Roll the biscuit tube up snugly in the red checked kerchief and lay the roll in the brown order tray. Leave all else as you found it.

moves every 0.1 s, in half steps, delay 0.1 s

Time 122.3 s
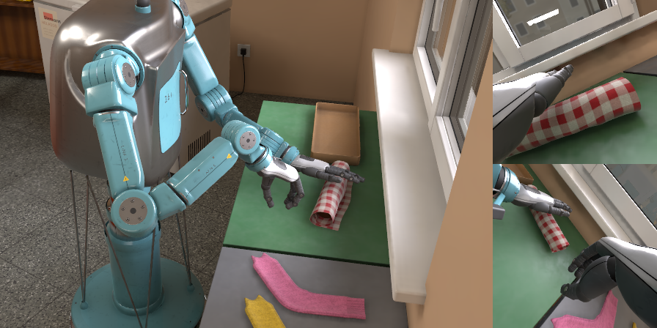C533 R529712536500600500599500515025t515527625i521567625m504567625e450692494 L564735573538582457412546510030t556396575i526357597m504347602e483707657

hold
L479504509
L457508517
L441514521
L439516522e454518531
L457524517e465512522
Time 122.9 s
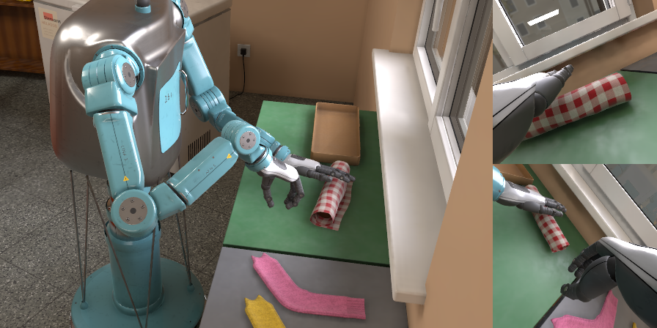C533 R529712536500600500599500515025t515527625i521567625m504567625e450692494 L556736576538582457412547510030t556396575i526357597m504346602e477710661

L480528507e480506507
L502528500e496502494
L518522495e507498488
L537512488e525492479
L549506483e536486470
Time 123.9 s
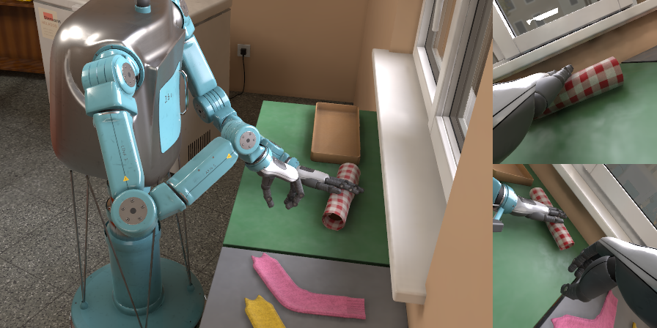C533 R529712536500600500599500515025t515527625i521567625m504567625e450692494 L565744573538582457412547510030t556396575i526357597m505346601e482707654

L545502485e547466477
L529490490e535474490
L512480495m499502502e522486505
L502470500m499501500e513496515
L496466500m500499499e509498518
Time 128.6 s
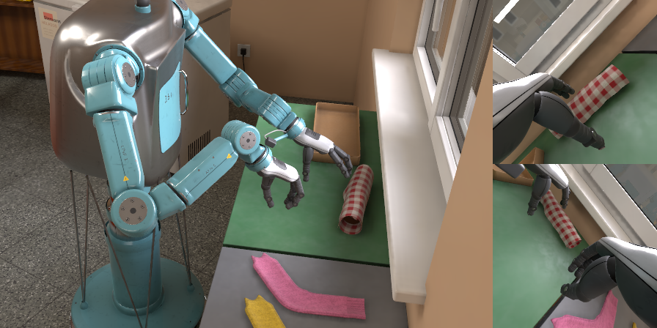C533 R529712536500600500599500515025t515527625i521567625m504567625e450692494 L562720580527596492408528527096t522507625i522394624m504392625e501695659

hold
Lm500501500
hold
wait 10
L522506497t500491501i500510501m500506500
L544512491m500512500
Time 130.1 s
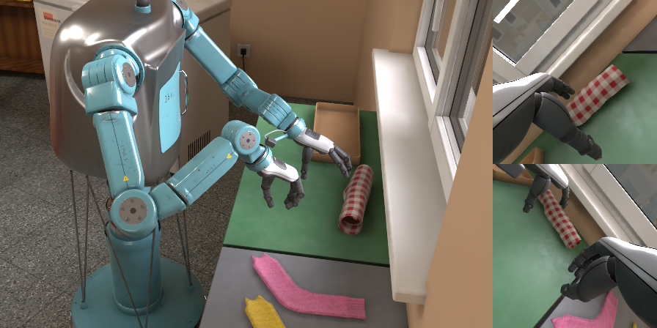C533 R529712536500600500599500515025t515527625i521567625m504567625e450692494 L562720580527596492408528527096t515512623i522394624m504394625e501695659

L557516489t500492501i500509501m500511500
L559518489t499495500m500506500
L553522489t500496501i500505501m500500501
L547522489t500490501i499507501m500502501
L539526490500500498500t500499500i499500500m500501500
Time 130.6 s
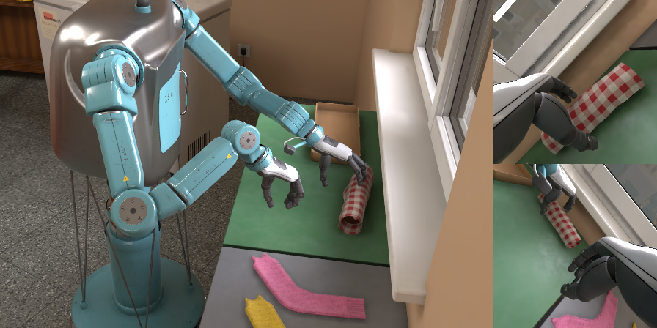C533 R529712536500600500599500515025t515527625i521567625m504567625e450692494 L575724578527596492408528527080t515501625i521407625m504405625e504690653

L533526490
L525528491i500497499e511482481
L522528493e515478487
L514528497e509484489
L508524498e503490490
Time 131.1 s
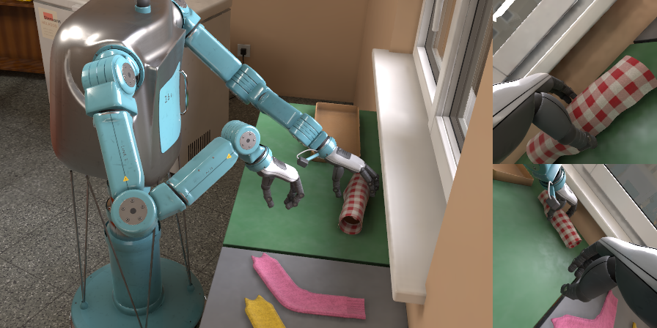C533 R529712536499600500599500515025t515527625i521567625m504567625e450692494 L584731575527596492408528527078t515499625i521407625m504406625e507686647

L504514500
hold
hold
Lt500498500i500504500m500503500
Lt500495500i500507500m500505500
L500502500i500507500m500505500
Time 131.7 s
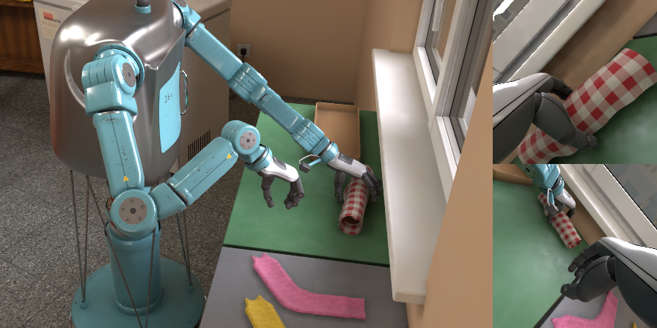C533 R529712536500600500599500515025t515527625i521567625m504567625e450692494 L585735575527596492408528527078t515500625i521407625m504406625e508684645

Lt500496500i501506500m500505500
Lt500496500i501506500m500505500
Lt500496500i500506500m500505500
Lt500496500i500506500m500505500
Lt500496500i500505500m500505500
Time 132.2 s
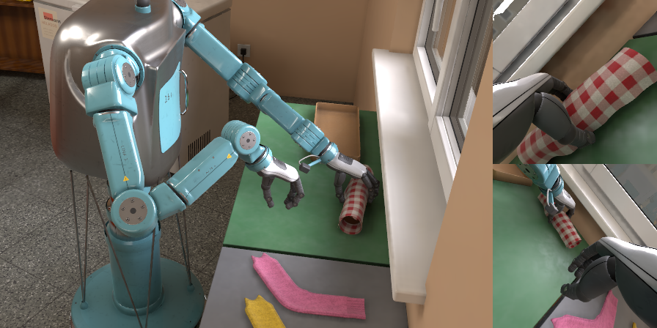C533 R529712536499600500599500515025t515527625i521567625m504567625e450692494 L585735575527596492408528527061t516493624i521419625m504415625e507684645

Lt500496500i500505500m500505500
Lt500496500i500505500m500505500
Lt500495500m500505500
Li500505500m500505500
Lt500499500m500505500
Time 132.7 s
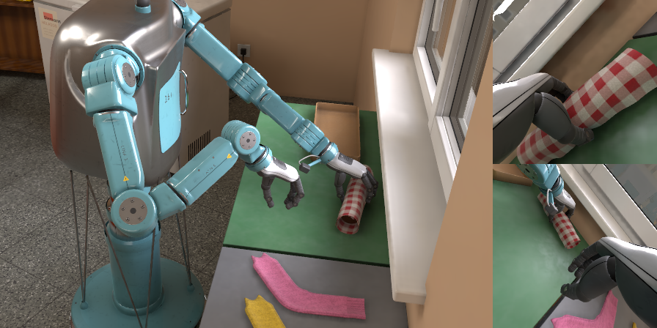C533 R529712536500600500599500515025t515527625i521567625m504567625e450692494 L585735575527596492408528527052t515489625i521423625m504422626e507684645

Li500505500m500506500
Lt500499500i500505500m500506500
Li500505500m500506499
Lt500498500i500506500m500507499
Lt500499500i500506500m500507499
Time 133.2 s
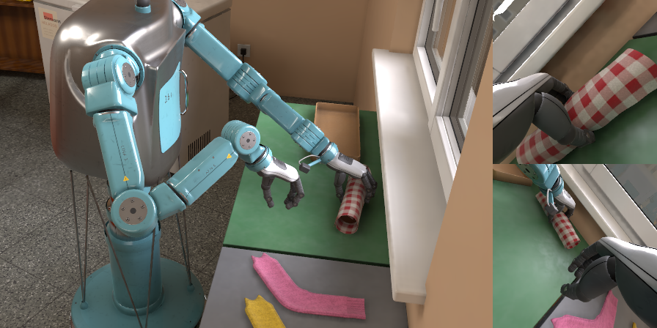C533 R529712536500600500599500515025t515527625i521567625m504567625e450692494 L585735575527596492408528527051t515493624i522427626m504426626e507684645

Li500507499m500507499
Lt500498500i500508499m500507499
Lm500507499
Lt500497500i499502499m500502499
Lt500490501i499505499m500503499
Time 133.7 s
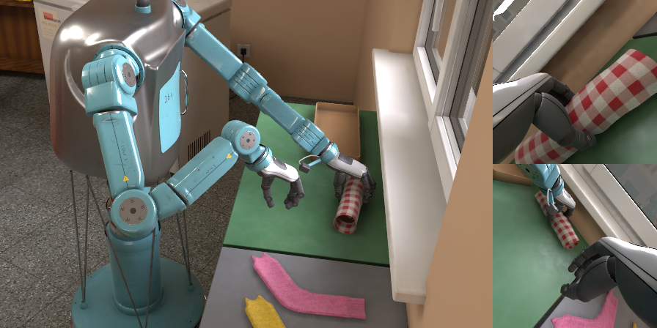C533 R529712536500600500599500515025t515527625i521567625m504567625e450692494 L585735575527596492408529527050t515497624i522432626m504431626e507684645

Lt500485500i499508498m500505498
Lt500481500i500510498m500506498
hold
hold
Li499511497
L496492502
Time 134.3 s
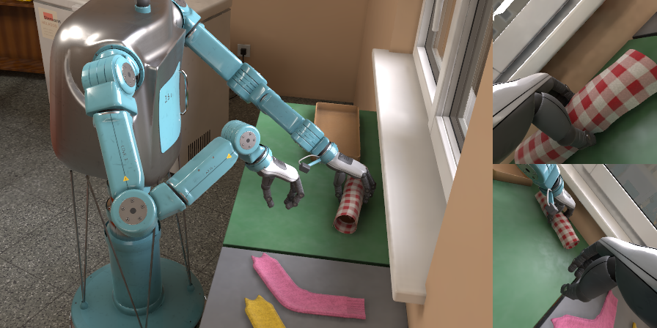C533 R529712536500600500599500515025t515527625i521567625m504567625e450692494 L585735575527596492408528527050t515496624i522431626m504431626e507684645

L486478505
L478466505
L472460506
L468454508
L463448510
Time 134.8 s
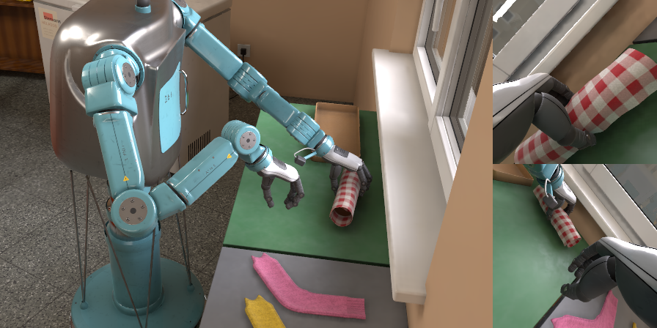C533 R529712536500600500599500515025t515527625i521567625m504567625e450692494 L581729576528596492408529527050t515496624i521431626m504431626e508686650

L461446518
L464450530e507500544
L479462551500498502500
L496478574500496502500
R500500500 L511492591
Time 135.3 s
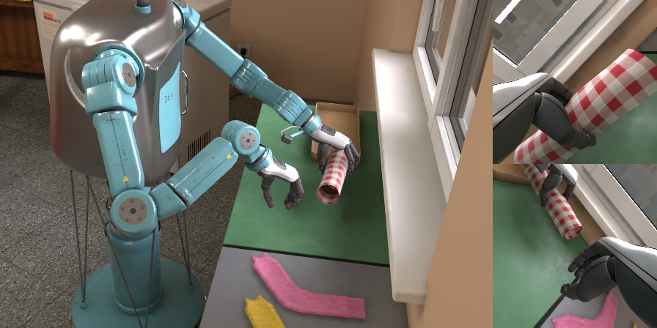C533 R529712536500600500599500515025t515527625i521567625m504567625e450692494 L572716583527596492408529526050t515496624i521431626m504431626e508687661

L516500595500496502500
L518500595500494500500e492492577
L518500595
L518500597502496502500
L518500597502496502500
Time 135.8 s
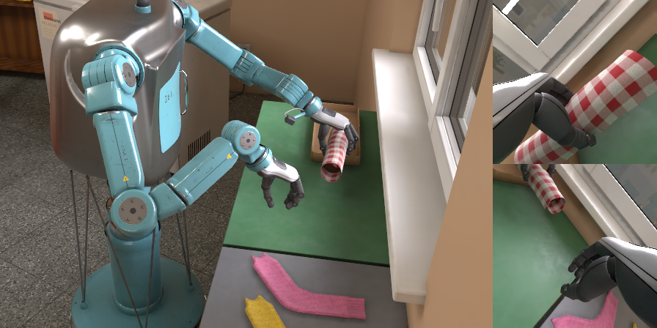C533 R529712536500600500599500515025t515527625i521567625m504567625e450692494 L576716608527596493407528523050t515496624i521431626m504431626e506687682

L518500595500494502500
L518502595
L518500595500496500500e480476565
L518500595500496500500e480472563
L518500595500494502500
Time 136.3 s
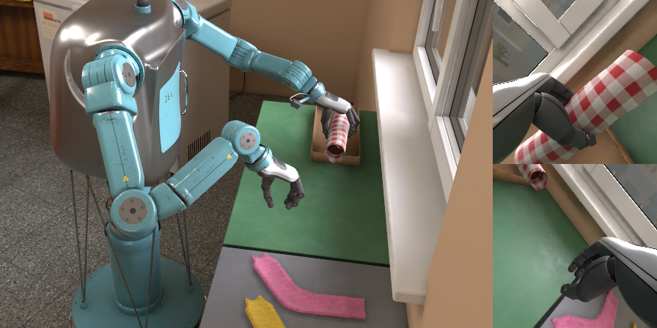C533 R529712536500600500599500515025t515527625i521567625m504567625e450692494 L580716633526596494406527519050t515496624i521431626m504431626e501683700

L518500595
L518500595500496502500
L518500595500494500500
L515502585
L512500569502496500500
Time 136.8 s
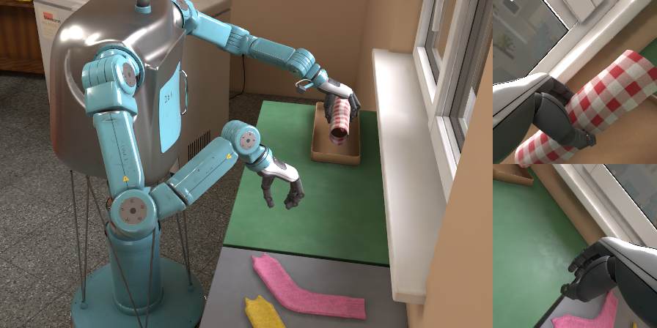C533 R529712536500600500599500515025t515527625i521567625m504567625e450692494 L585716659526597495405526515050t515496624i521431626m504431626e494676713

L509498550
L506498528
L503500514
hold
hold
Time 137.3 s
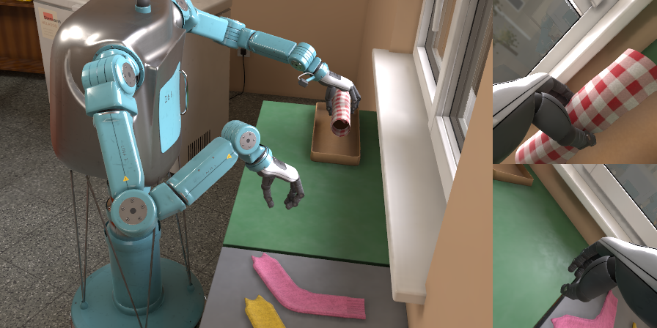C533 R529712536500600500599500515025t515527625i521567625m504567625e450692494 L587716670526597497404526514050t515496624i521431626m504431626e492673718

hold
hold
hold
L500498498
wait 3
L498520500
L496544500
L494558500498500502500e496516494
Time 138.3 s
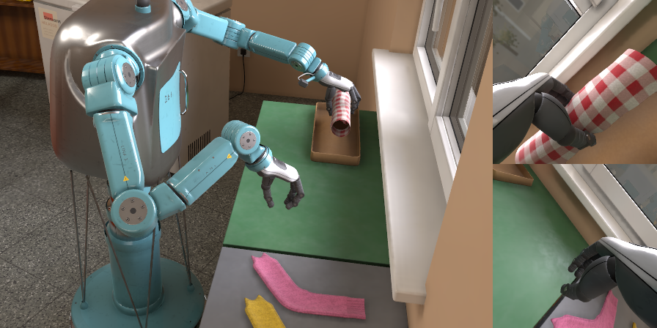C533 R529712536500600500599500515025t515527625i521567625m504567625e450692494 L587718670526597497404526514050t515496624i521431626m504431626e492673717

L494554502e496514494
L494544502e494514494
L494534500e494514494
L494526500e494512496
L492524500i500510497m500506498e494510496
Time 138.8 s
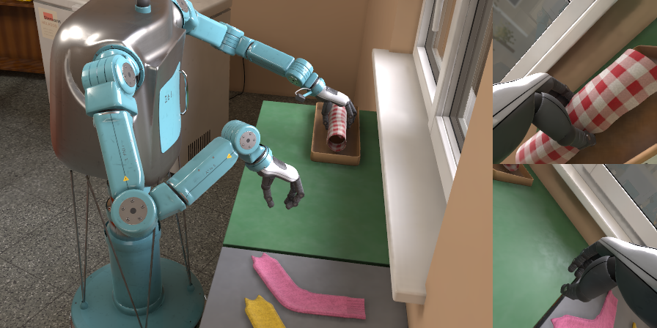C533 R529712536500600500599500515025t515527625i521567625m504567625e450692494 L586730670525597496404525513050t515496624i521431626m504431626e490678716

L496514502t500488500i500502499m500498499e496504498
Lt500499501i500485501m500484500
Lt500507500i500475500m500479500
Lt500510500i500476499m500478500
Lt500508499m500487499
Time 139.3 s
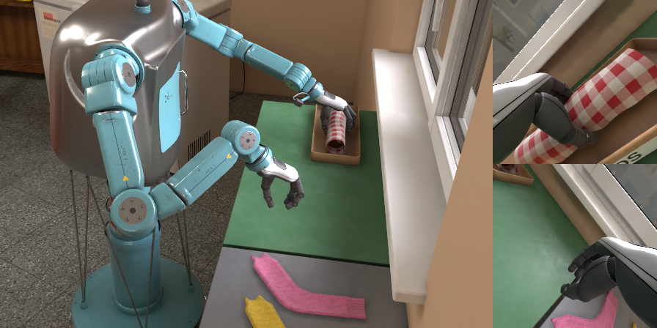C533 R529712536500600500599500515025t515527625i521567625m504567625e450692494 L585734671525597496404525513064t515496625i521417627m504417626e489679715

Li500496499
hold
Lt500502500
hold
hold
hold
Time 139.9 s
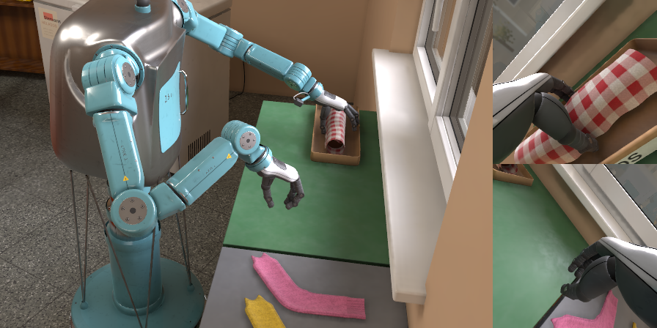C533 R529712536500600500599500515025t515527625i521567625m504567625e450692494 L585734671525597496404525513085t515504624i521404625m504404625e489679715

hold
hold
Lt500500499
hold
L500502502t499500500
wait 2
Lt499499500
L500498500
L498486500
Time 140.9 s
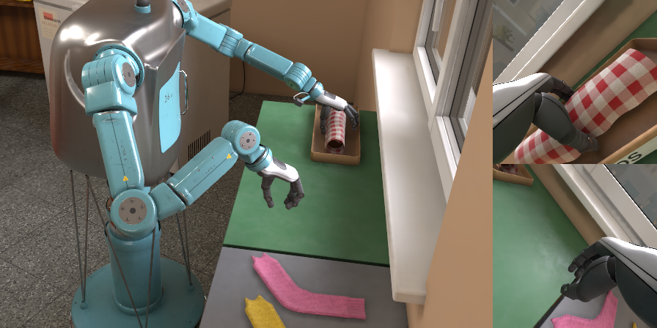C533 R529712536500600500599500515025t515527625i521567625m504567625e450692494 L585734671525597496404525513084t515503624i521404625m504404625e489679715

L494468500
L492456500
L490452501
L484446503
L478436503t500502500i500498500m500498500
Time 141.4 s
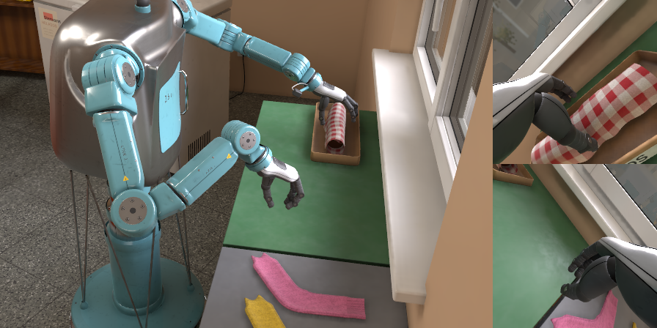C533 R529712536500600500599500515025t515527625i521567625m504567625e450692494 L582725671525597496404525513084t515503624i521404625m504404625e488675718

L472430504t500503500i500497500m500497500
L464430506
L456432507
L454436507
L462450504
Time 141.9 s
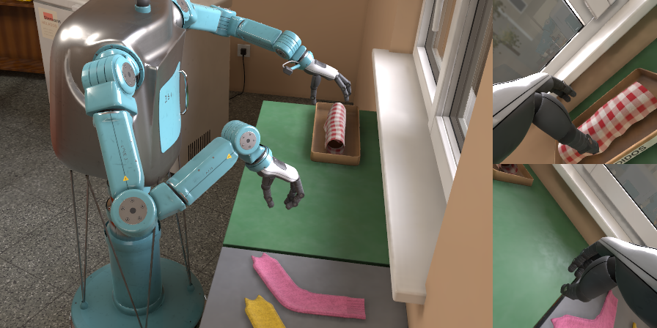C533 R529712536500600500599500515025t515527625i521567625m504567625e450692494 L573706672525597496404526513089t514506624i522401625m504401625e484666726

L474466504500500500500
L488484503
L496496500
L500500500
hold
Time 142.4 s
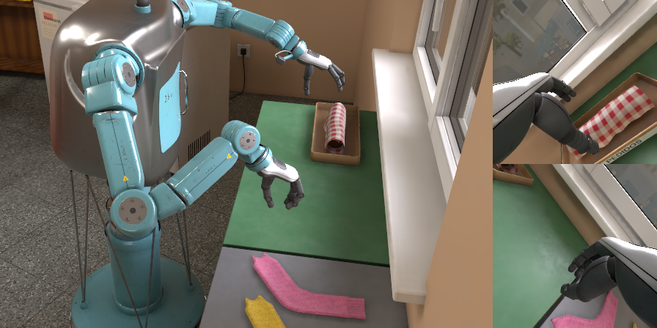C533 R529712536499600500599500515025t515527625i521567625m504567625e450692494 L569700673525597496404526513089t515506624i522401625m504401625e481660730

hold
hold
hold
hold
hold
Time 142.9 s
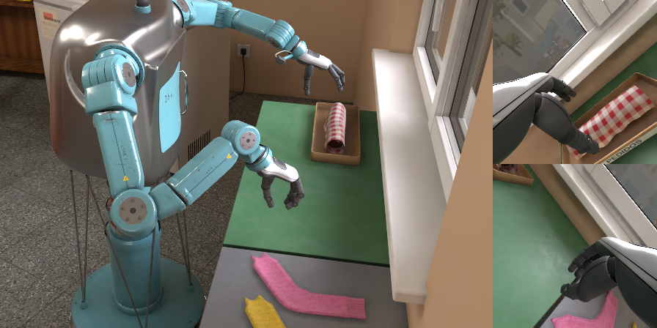C533 R529712536500600500599500515025t515527625i521567625m504567625e450692494 L569700673525597496404526513089t515506624i522401625m504401625e481660730

done
